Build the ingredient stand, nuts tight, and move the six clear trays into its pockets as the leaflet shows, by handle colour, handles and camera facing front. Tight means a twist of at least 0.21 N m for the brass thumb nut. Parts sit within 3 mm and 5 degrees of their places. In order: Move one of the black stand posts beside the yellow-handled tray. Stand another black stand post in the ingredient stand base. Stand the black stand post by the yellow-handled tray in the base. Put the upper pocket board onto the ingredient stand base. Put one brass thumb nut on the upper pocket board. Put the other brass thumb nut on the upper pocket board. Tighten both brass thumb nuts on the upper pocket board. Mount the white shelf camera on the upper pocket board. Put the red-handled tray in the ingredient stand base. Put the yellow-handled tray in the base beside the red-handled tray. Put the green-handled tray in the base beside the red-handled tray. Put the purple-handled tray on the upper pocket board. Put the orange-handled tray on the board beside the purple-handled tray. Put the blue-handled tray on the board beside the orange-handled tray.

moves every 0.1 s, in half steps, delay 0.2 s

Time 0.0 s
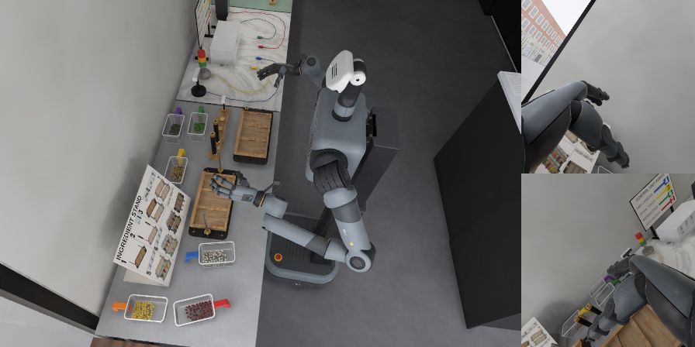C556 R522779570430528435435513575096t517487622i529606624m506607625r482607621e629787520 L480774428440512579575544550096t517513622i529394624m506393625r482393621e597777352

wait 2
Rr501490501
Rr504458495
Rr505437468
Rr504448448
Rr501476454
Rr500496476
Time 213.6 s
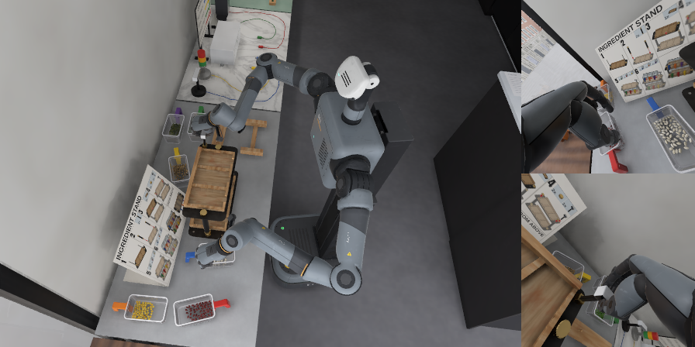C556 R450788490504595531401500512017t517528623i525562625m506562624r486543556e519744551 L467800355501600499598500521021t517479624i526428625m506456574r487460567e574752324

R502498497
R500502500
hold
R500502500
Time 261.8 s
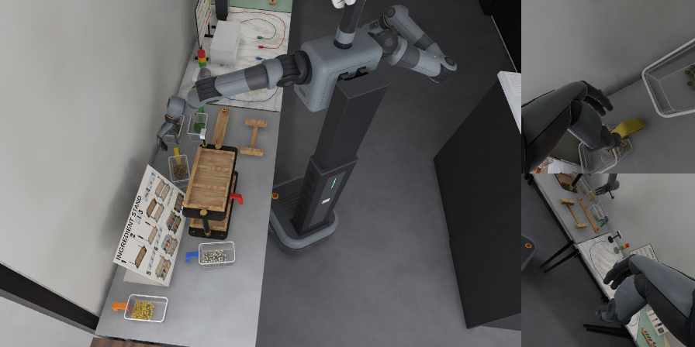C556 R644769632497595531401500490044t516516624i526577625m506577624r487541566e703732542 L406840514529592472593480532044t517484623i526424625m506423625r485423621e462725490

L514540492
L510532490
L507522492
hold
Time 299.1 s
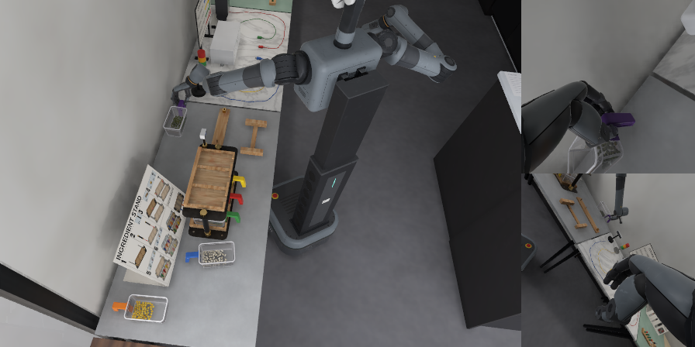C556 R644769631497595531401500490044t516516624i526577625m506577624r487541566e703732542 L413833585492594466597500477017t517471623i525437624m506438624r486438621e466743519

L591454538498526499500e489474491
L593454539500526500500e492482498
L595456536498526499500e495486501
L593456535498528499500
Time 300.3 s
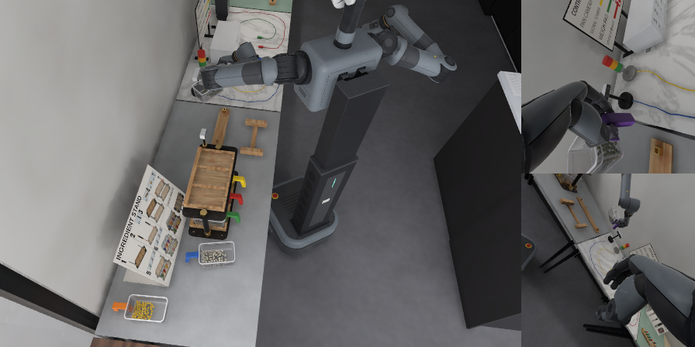C556 R644769632497595531401500490044t516516624i526577625m506577624r487541566e703732542 L474804609472594480559500419017t517471623i525437624m506438624r486439621e463734521

L593454530500536500500e506496533
L592452529500534500500e510496540
L592450529500534500500e511496541
L591450526498532499500e512494544
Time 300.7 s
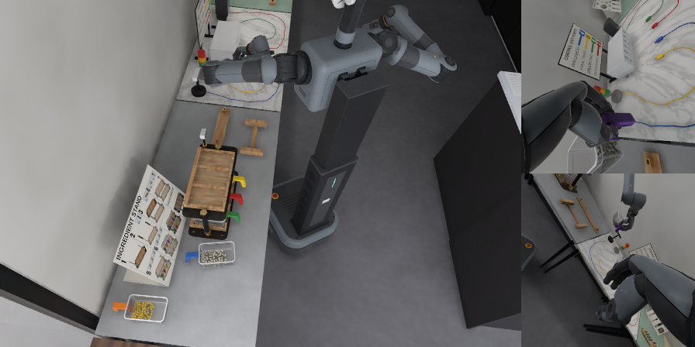C556 R644769632497595531401500490044t516516624i526577625m506577624r487541566e703732542 L494794616467594488535500406017t517471623i525437624m506438624r486439621e464733528

L589450525498530499500e516494548
L581454523500528500500e517494547
L569460521500524500500e516492541
L549472514500516500500e513494530
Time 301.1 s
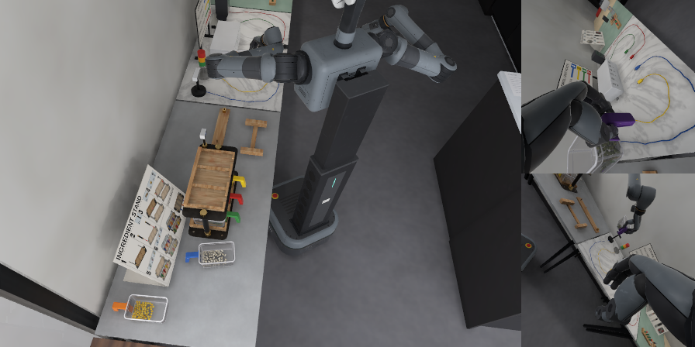C556 R644769632497595531401500490044t516516624i526577625m506577624r487541566e703732542 L515782623465594497509500400017t517471623i525437624m506438624r486439621e467732538

L529482510500510500500
L511492504
hold
L500498500502500501500
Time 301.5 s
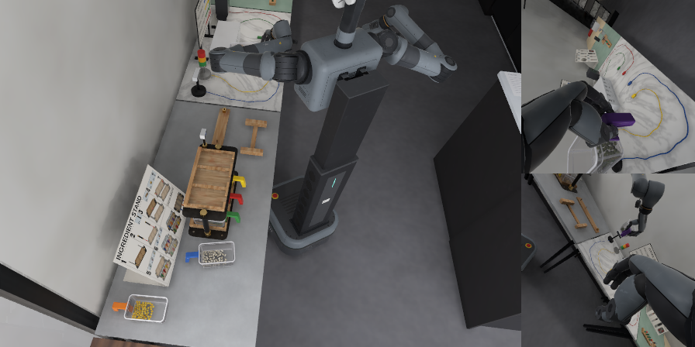C556 R645769632497595531401500490044t516516624i526577625m506577624r487541566e703732542 L523778625465594499500499400017t517471623i525437624m506438624r486439621e470731543

hold
hold
B500500499
B500500492
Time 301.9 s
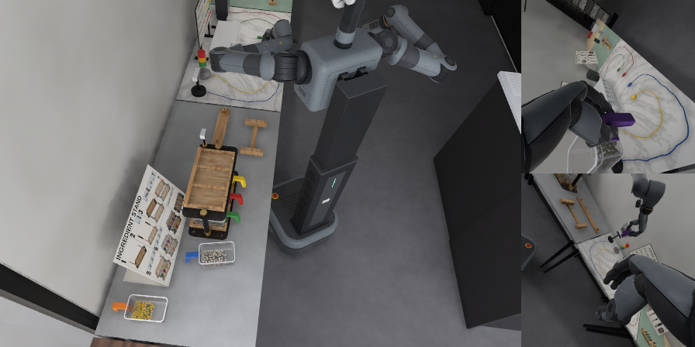C556 R644769632497595531401500490044t516516624i526577625m506577624r487541566e703732542 L523778626465594500500500400017t517471623i525437624m506438624r486439621e470731542

B500500478
B500500461
R505500499 L504498500 B500500447
Lt505461482 B500500438
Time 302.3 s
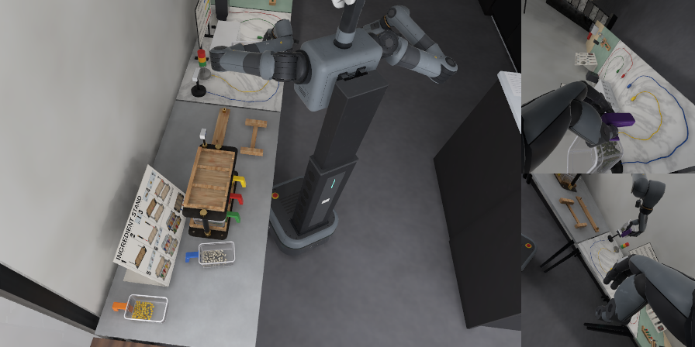C556 R651769628499595531400500496044t516516624i526577625m506577624r487541566e705732535 L529778629466594502494500400017t517471623i525437624m506438624r486439621e471731549

B500500432
R501500498 L503498499 B500500429
B500500430
B500500434
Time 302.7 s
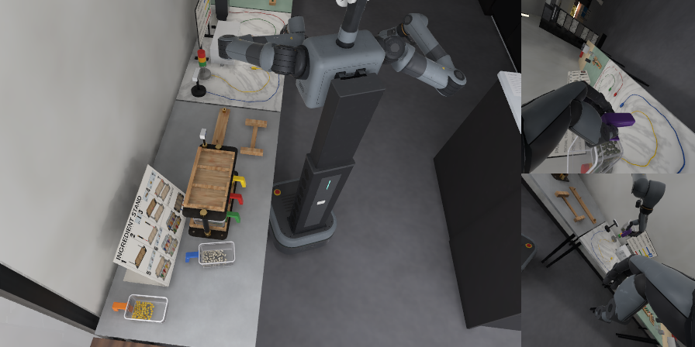C556 R673769614505595531401500516044t516516624i526577625m506577624r487541566e707732512 L554778639467594509474500403017t517471623i525437624m506438624r486439621e481731573

B500500442
L498500499 B500500454
B500500468
L496500500 B500500483
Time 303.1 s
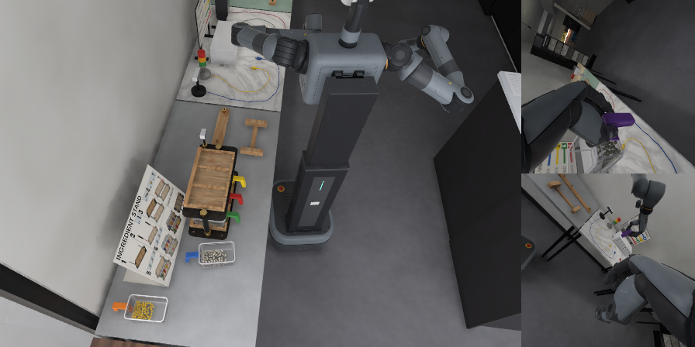C556 R688769598510595529405500532044t516516624i526577625m506577624r487541566e704732491 L575778643468594514459500409017t517471623i525437624m506438624r486439621e493731591

R496498502 B499500495
B494500501
R497500501 L497498498 B487500502
L499496495 B479500501
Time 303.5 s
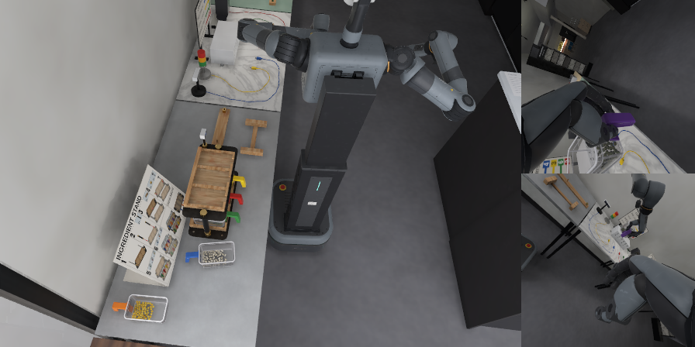C556 R692769594511595529407500536044t516516624i526577625m506577624r487541566e704732487 L581778644469594516455500411017t517471623i525437624m506438624r486439621e496731593

B472500501
B466500500
B460500500
B454500500
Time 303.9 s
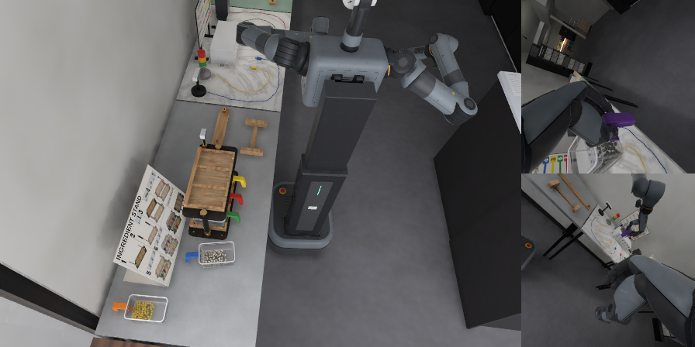C556 R692769584511595529407500536044t516516624i526577625m506577624r487541566e703732475 L580778634469594515455500411017t517471623i525437624m506438624r486439621e495731581

B449500500
B444500500
B440500500
B436500500
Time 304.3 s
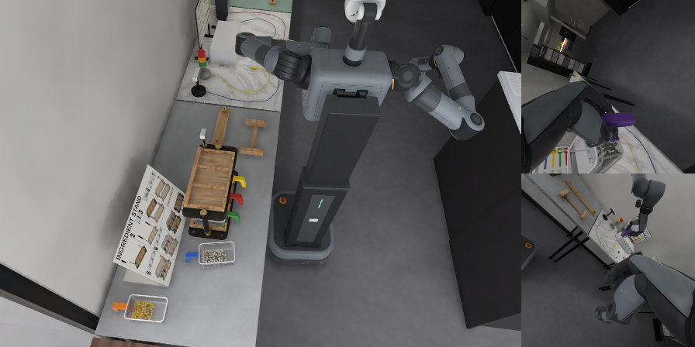C556 R691769564511595529407500536044t516516624i526577625m506577624r487541566e703732453 L580779613469594516455500411017t517471623i525437624m506438624r486439621e495731559

B433500500
B431500500
B429500501
B429500501
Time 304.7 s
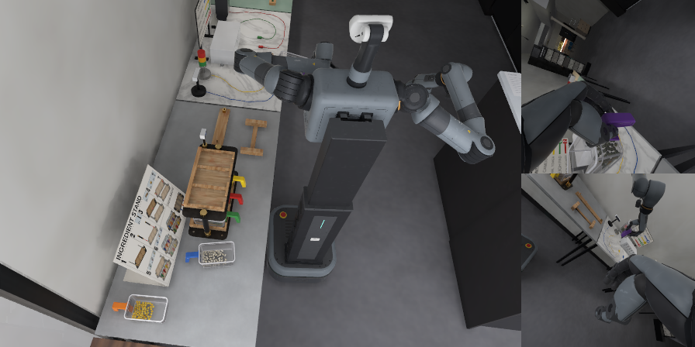C556 R691769534511595529407500536044t516516624i526577625m506577624r487541566e702732424 L579778584469594516455500411017t517471623i525437624m506438624r486439621e494731530

B429500500
B429500500
B430500500
B433500500
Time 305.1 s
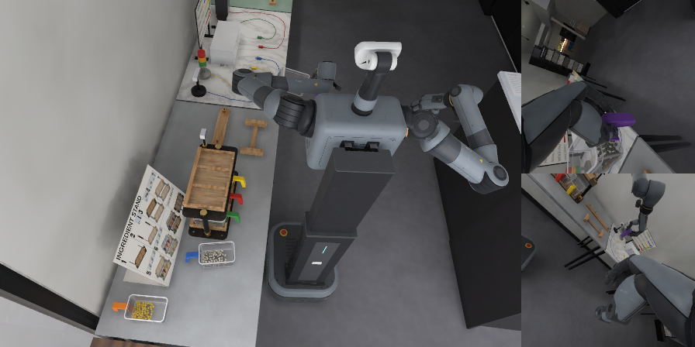C556 R690769503511595529407500536044t516516624i526577625m506577624r487541566e702732393 L579778552469594516455500411017t517471623i525437624m506438624r486439621e493731498

B435500500
B439500500
B442500500
B447500500
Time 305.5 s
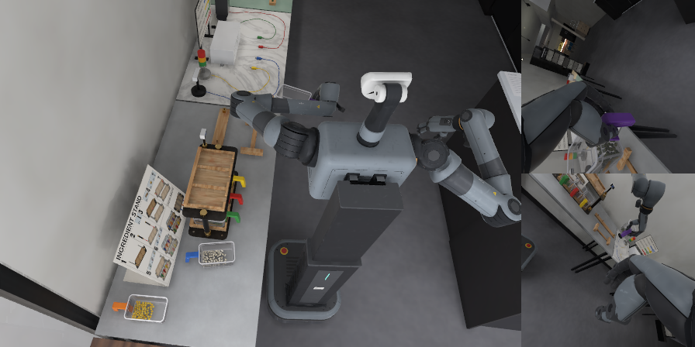C556 R689769473511595529407500536044t516516624i526577625m506577624r487541566e701732364 L578778523469594516455500411017t517471623i525437624m506438624r486439621e493731470

B452500500
B458500500
B463500500
B470500500
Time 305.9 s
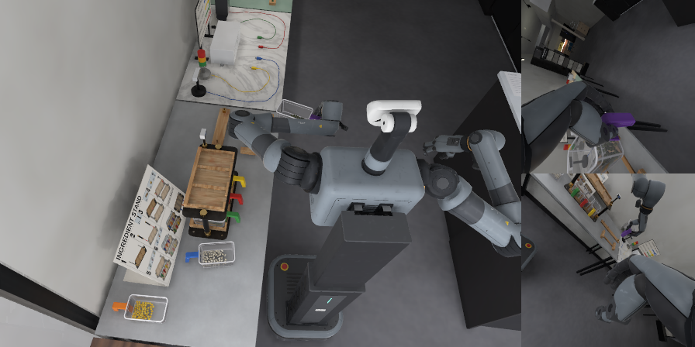C556 R689769451511595529407500536044t516516624i526577625m506577624r487541566e701732342 L578778500469594516455500411017t517471623i525437624m506438624r486439621e492731448

B477500500
B484500500
B491500500
B497500502
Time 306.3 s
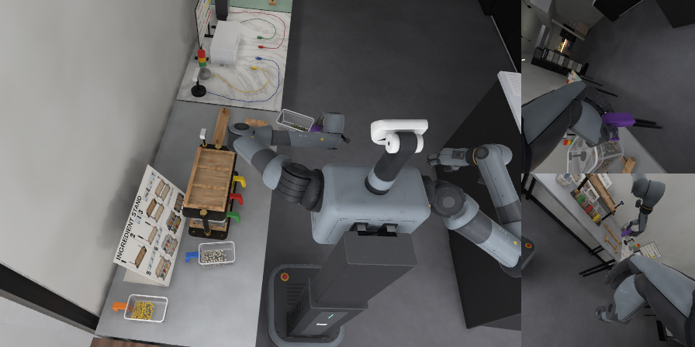C556 R689769438511595529407500536044t516516624i526577625m506577624r487541566e701732332 L577778488469594516455500411017t517471623i525437624m506438624r486439621e492731438

B500500507
B500500515
B500500524
R497498498 B500500533
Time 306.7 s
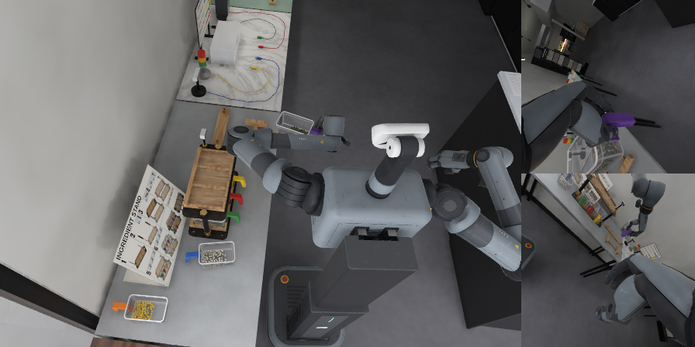C556 R687769440510595529406500534044t516516624i526577625m506577624r487541566e701732333 L575778487469594515457500410017t517471623i525437624m506438624r486439621e491731435

L497498498 B500500542
B500500549
L497500501 B500500555
R499500502 B500500561
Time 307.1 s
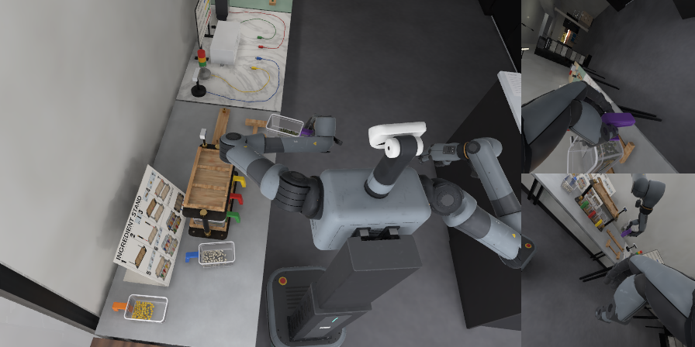C556 R678769449507595530403500524044t516516624i526577625m506577624r487541566e703732347 L562778485467594512466500406017t517471623i525437624m506438624r486439621e482731422

B500500567
R498498499 L499498497 B500500572
B500500576
R498500499 B500500579
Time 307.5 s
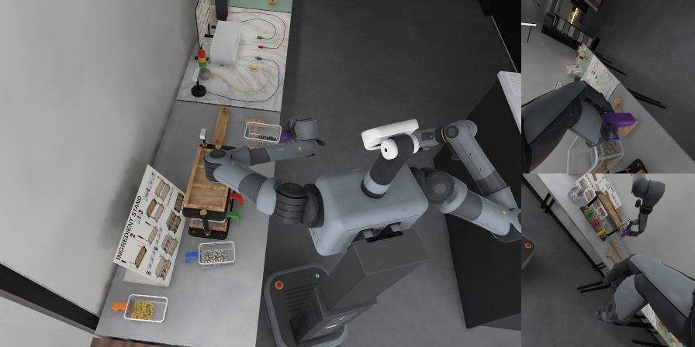C556 R659769465502595531400500505044t516516624i526577625m506577624r487541566e703732371 L538778478466594505485500401017t517471623i525437624m506438624r486439621e471731400

B500500581
R500500500 B500500583
B500500583
L499498497 B500500581
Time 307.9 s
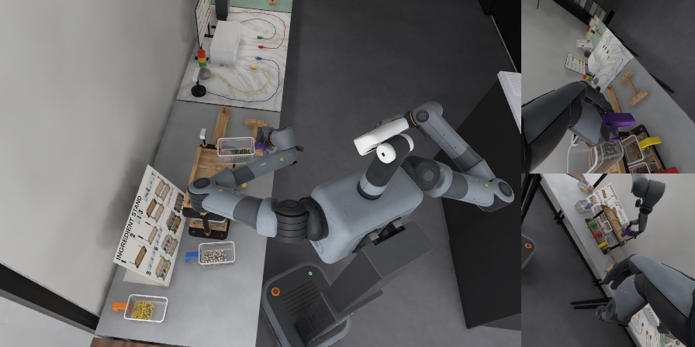C556 R627769480493595530402500478044t516516624i526577625m506577624r487541566e696732398 L507778460466594496512500401017t517471623i525437624m506438624r486439621e464731371

B500500579
B500500577
B500500573
B500500568
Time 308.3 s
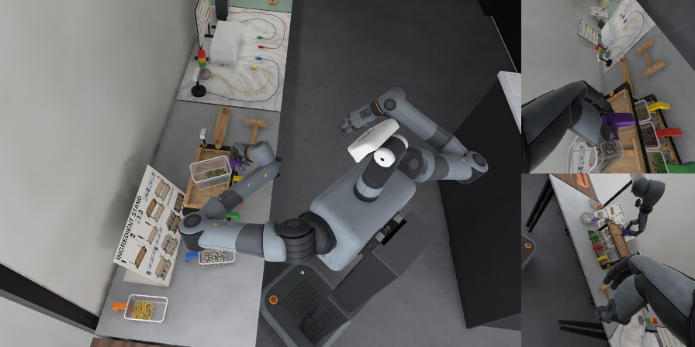C556 R600769486487595528409500458044t516516624i526577625m506577624r487541566e683732423 L487778440467594489533500405017t517471623i525437624m506438624r486439621e464731340

B500500562
L502498501 B500500556
B500500549
R503500499 B500500541
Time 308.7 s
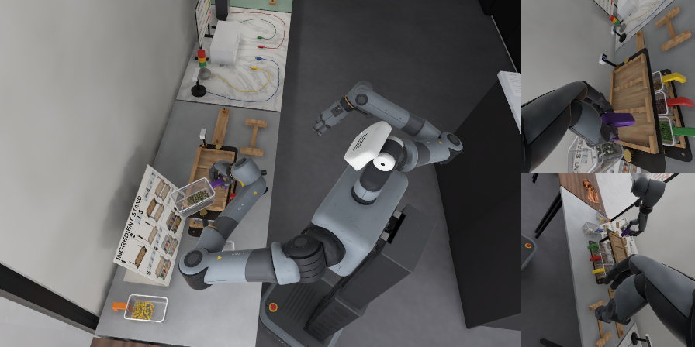C556 R573769486482595525420500441044t516516624i526577625m506577624r487541566e668732441 L472778418470594482551500414017t517471623i525437624m506438624r486439621e470731317

L502500501 B500500533
B500500525
R502500501 B500500517
R503500502 L502498504 B500500508
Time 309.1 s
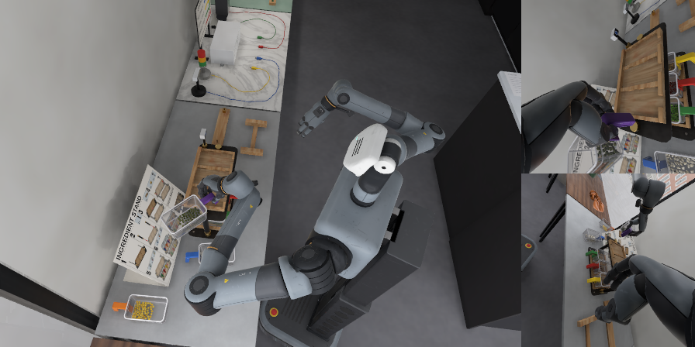C556 R558769483479595523427500431044t516516624i526577625m506577624r487541566e659732449 L466778404472594479561500421017t517471623i525437624m506438624r486439621e475731305

hold
hold
hold
hold
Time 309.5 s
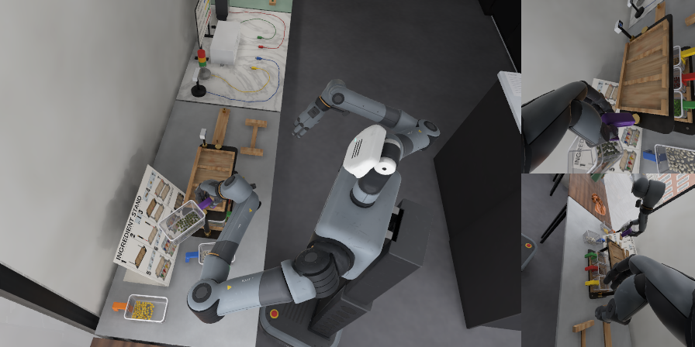C556 R556769483478595522429500430044t516516624i526577625m506577624r487541566e658732450 L465778402473594478563500422017t517471623i525437624m506438624r486439621e475732303

hold
L507500508
L515502522500502500500
L526504543499508502500t504461482
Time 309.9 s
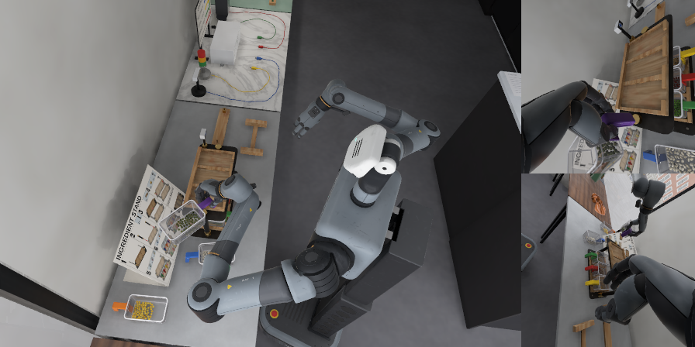C556 R556769483478595522429500430044t516516624i526577625m506577624r487541566e658732450 L465778402473594478563500422017t517471623i525437624m506438624r486439621e475732305

L539506561499514502500
L552506574499520502500
L562502581499528502500e501502572
L569498581499534502500e503496568
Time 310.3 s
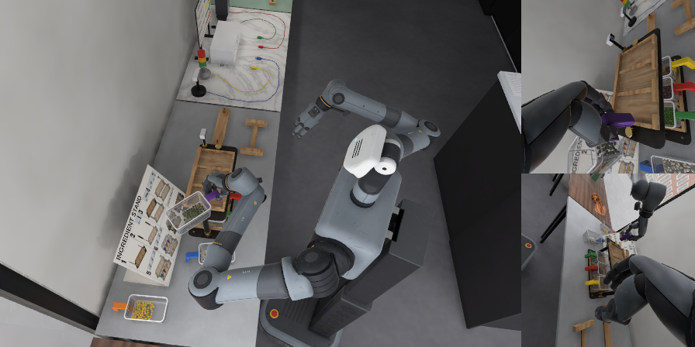C556 R556769483478595522429500430044t516516624i526577625m506577624r487541566e658732450 L473780415470594481555500416017t517471623i525437624m506438624r486439621e475735316

L571496577499536502500e506496566
L569498576498536499500e509496565
L568498578500536500500e514496565
L566502581499536502500e519496568
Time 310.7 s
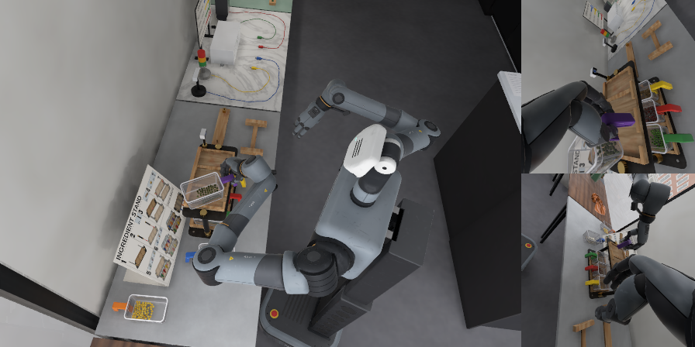C556 R556769483478595522429500430044t516516624i526577625m506577624r487541566e658732450 L488780433466593488531499405017t517471623i525437624m506438624r486439621e476734332

L563506584499534502500e523498568
L554514588500534500500e526494568
L544520589502534501500
L522526579502530501500
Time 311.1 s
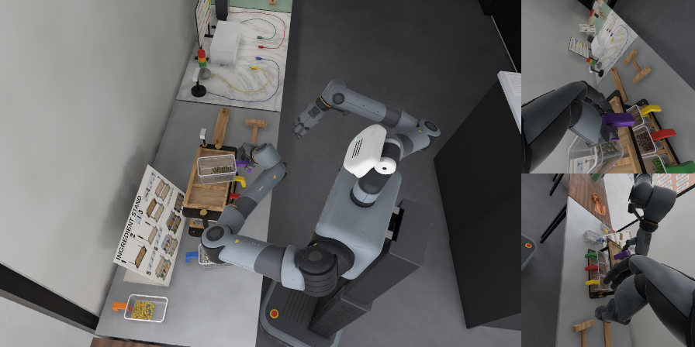C556 R556769483478595522429500430044t516516624i526577625m506577624r487541566e658732450 L501781452463593496505498400017t517471623i525437624m506438624r486438621e481733347

L503532564502526501500
L489526540502518501500
L484518516502510501500
L487508502
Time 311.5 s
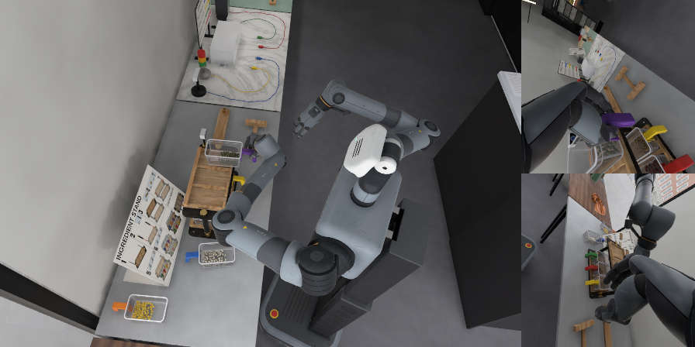C556 R556769483478595522429500430044t516516624i526577625m506577624r487541566e658732450 L503788467463593503485498401017t516471623i525437624m506438624r486438621e487733357

L494502499
hold
hold
hold
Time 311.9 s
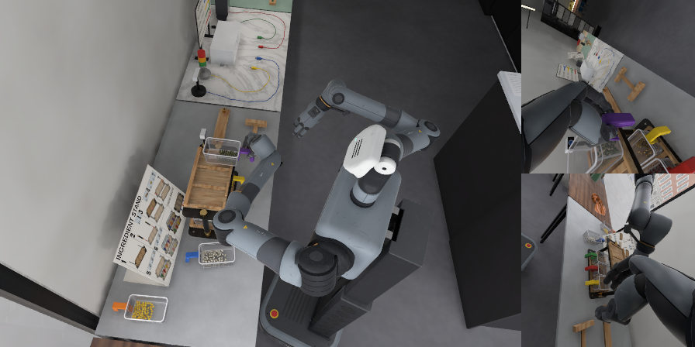C556 R556769483478595522429500430044t516516624i526577625m506577624r487541566e658732450 L502789467463593504484498401017t516471623i525437624m506438624r486438621e487733356

hold
hold
L488506500502500501500
L478512502504498500500
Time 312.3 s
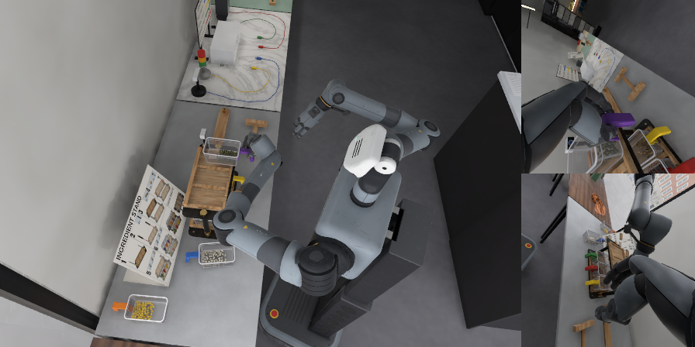C556 R556769483478595522429500430044t516516624i526577625m506577624r487541566e658732450 L502789467463593505484499401017t516471623i525437624m506438624r486438621e487733356

L471512502507498499500
L469506501510500499500
L475504500512500500500
L486506497512500500500
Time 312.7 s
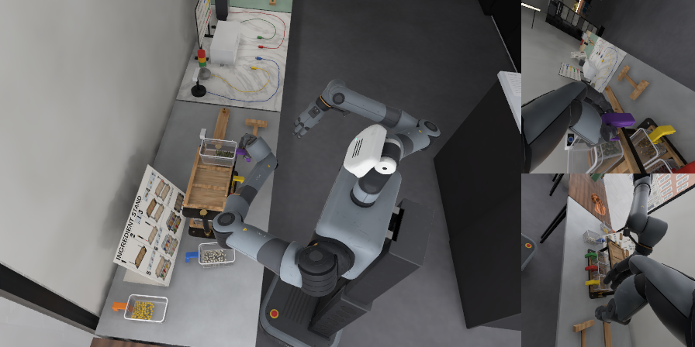C556 R556769483478595522429500430044t516516624i526577625m506577624r487541566e658732450 L495791468464593510485505401017t516471623i525437624m506438624r486438621e486735354

L495508497
L497510498
L499508497
L499504493
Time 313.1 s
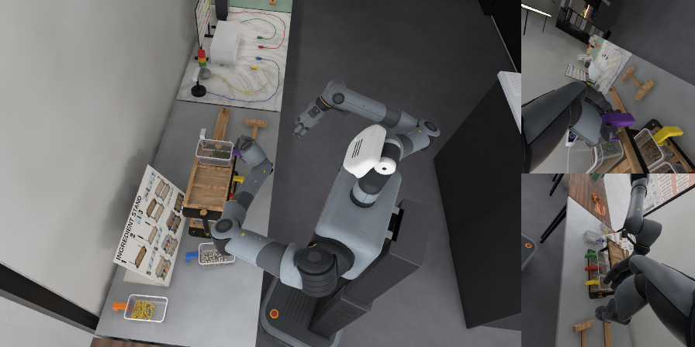C556 R556769483478595522429500430044t516516624i526577625m506577624r487541566e658732450 L494793467464592513485508401017t516471623i525437624m506438624r486438621e486738351

L499500495496500502500
L500502500492500502500
L503504506490500501500
L502506508490500501500
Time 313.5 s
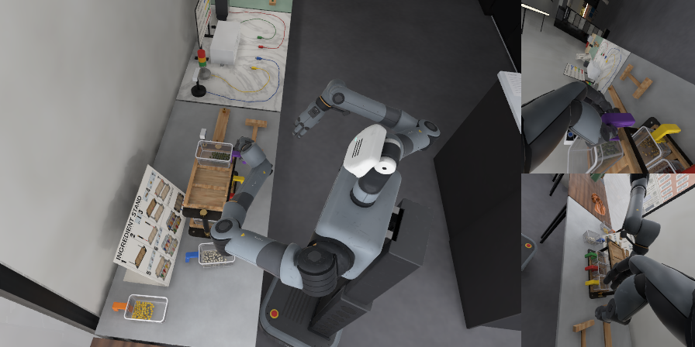C556 R556769483478595522429500430044t516516624i526577625m506577624r487541566e658732450 L494794467463592511485505401017t516471623i525437624m506438624r486438621e486738352

L502504508492500502500
hold
L500500500
hold
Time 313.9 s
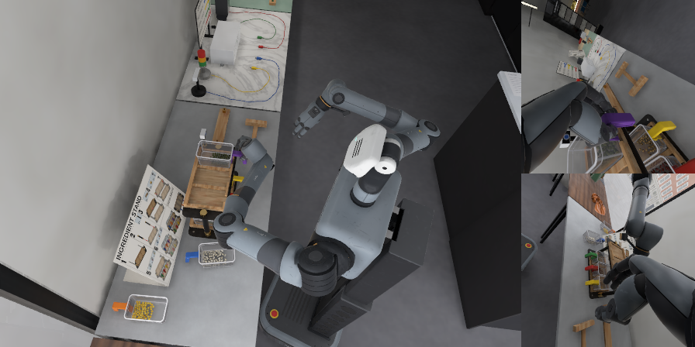C556 R556769483478595522429500430044t516516624i526577625m506577624r487541566e658732450 L494795468463593505485500401017t516471623i525437624m506438624r486438621e487736355

hold
hold
hold
hold
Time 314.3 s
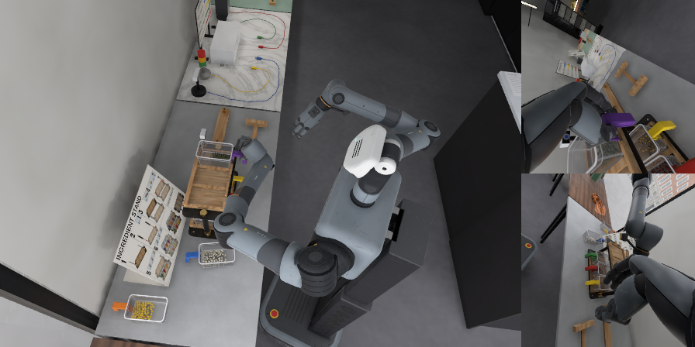C556 R556769483478595522429500430044t516516624i526577625m506577624r487541566e658732450 L494795468463593505485500401017t516471623i525437624m506438624r486438621e487736355

L500498500500500500500t503477492i499513495m500507497r500504498
Lt500498500i500501500m500501500r500501500
Lt500501500i500499500m500499500r500499500
Lt500501500i500499500m500498500r500498500
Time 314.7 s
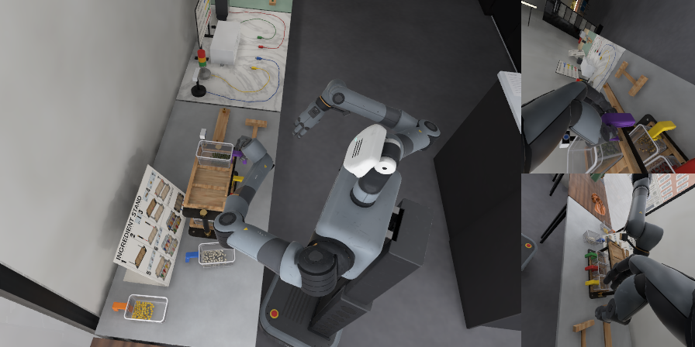C556 R556769483478595522429500430044t516516624i526577625m506577624r487541566e658732450 L494795468463593505485500401020t517473624i525437625m506438625r486438621e487736355

Lt500501500i500498500m500498500r500498500
Lt500501500i500498500m500497500r500497500
Lt500506500i501492500m500492500r499492500
Lt500511500i501488500m500488500r499489500
Lt500508500i501491500r499489500
